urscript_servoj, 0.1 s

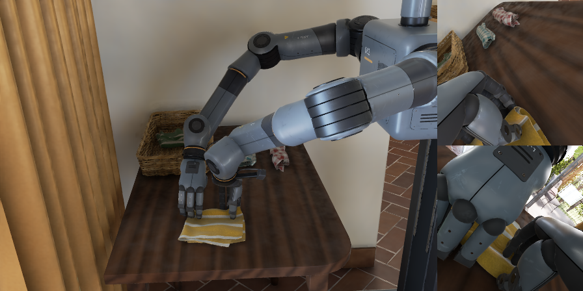R joints 80 33 -111 66 -20 27 96, 591 45 18, 6 6 -100, 14 99 7, 24, tips 16 24 124, 25 65 124, 6 63 124, -14 63 121. L joints 78 54 -98 105 110 -34 -48, 494 54 18, 3 6 -100, 12 99 6, 17, tips 17 -30 123, 25 -64 125, 6 -62 125, -14 -63 121. Torso joints 612. Base. Camera 537 1063 648, -1 -92 -40, -100 3 -4
servoj([1.3999, 0.5827, -1.9424, 1.1525, -0.3460, 0.4688, 1.6687]) # right
rq_move(192) # right
set_thumb([0.016, 0.024, 0.124]) # right
set_index([0.025, 0.065, 0.124]) # right
set_middle([0.006, 0.063, 0.124]) # right
set_ring([-0.014, 0.063, 0.121]) # right
servoj([1.3690, 0.9502, -1.7119, 1.8404, 1.9165, -0.5995, -0.8308]) # left
rq_move(211) # left
set_thumb([0.017, -0.030, 0.123]) # left
set_index([0.025, -0.064, 0.125]) # left
set_middle([0.006, -0.062, 0.125]) # left
set_ring([-0.014, -0.063, 0.121]) # left
set_torso([0.612])
set_base([0.000, 0.000, 0.0000])

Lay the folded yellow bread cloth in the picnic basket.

servoj([1.3893, 0.5653, -1.9379, 1.1312, -0.3406, 0.4713, 1.6613]) # right
rq_move(216) # right
set_thumb([0.017, 0.029, 0.124]) # right
set_index([0.025, 0.062, 0.124]) # right
set_middle([0.006, 0.059, 0.124]) # right
set_ring([-0.014, 0.058, 0.121]) # right
servoj([1.3589, 0.9538, -1.7075, 1.8325, 1.9241, -0.6047, -0.8478]) # left
rq_move(232) # left
set_thumb([0.017, -0.033, 0.124]) # left
set_index([0.024, -0.058, 0.125]) # left
set_middle([0.006, -0.056, 0.125]) # left
set_ring([-0.014, -0.058, 0.121]) # left
set_base([0.000, 0.000, 0.0005])
